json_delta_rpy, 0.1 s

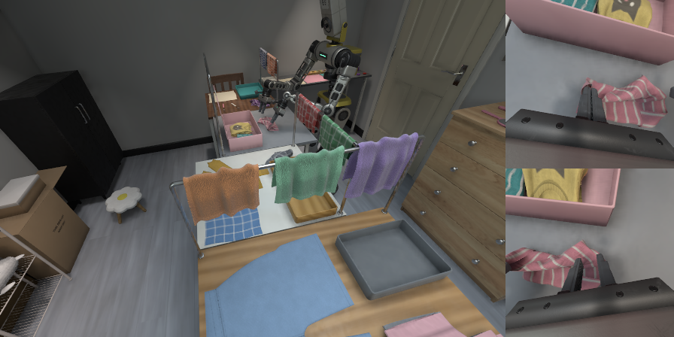R 532 -89 864, 35 13 -93, 36 -93 0, 26. L 491 84 855, 53 0 -85, 0 -100 0, 1. Base. Camera 885 1452 1583, -12 -76 -64, -98 21 -6

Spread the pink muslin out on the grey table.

{"right": {"position": {"x": 1.4, "y": 0.1, "z": -1.0}, "rotation": {"roll": 0.5, "pitch": -0.8, "yaw": 0.7}}, "left": {"grip": 0.00}}
